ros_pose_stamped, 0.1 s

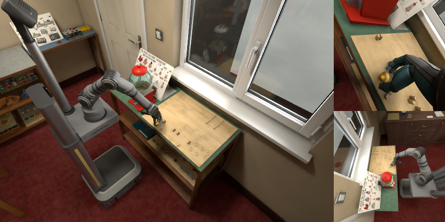R 369 -275 844, -19 -7 -98, 92 33 -21, 39, tips 12 14 105, 20 65 105, 5 65 105. Base. Camera -182 -959 1920, 47 49 -74, 73 -69 0
pose: {position: {x: 0.3692, y: -0.2749, z: 0.8438}, orientation: {x: -0.572, y: -0.814, z: 0.085, w: 0.059}}
gripper: {position: 0.0387}
thumb: {thumb_x: 0.0121, thumb_y: 0.0139, thumb_z: 0.1046}
index: {index_x: 0.0198, index_y: 0.0652, index_z: 0.1052}
middle: {middle_x: 0.0051, middle_y: 0.0651, middle_z: 0.1051}
base: {forward: 0.0000, left: 0.0000, turn_left: 0.000}

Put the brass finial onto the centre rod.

pose: {position: {x: 0.3686, y: -0.2757, z: 0.8371}, orientation: {x: -0.572, y: -0.814, z: 0.085, w: 0.058}}
gripper: {position: 0.0391}
thumb: {thumb_x: 0.0122, thumb_y: 0.0136, thumb_z: 0.1046}
index: {index_x: 0.0198, index_y: 0.0654, index_z: 0.1052}
middle: {middle_x: 0.0059, middle_y: 0.0654, middle_z: 0.1051}
base: {forward: 0.0000, left: 0.0001, turn_left: 0.000}
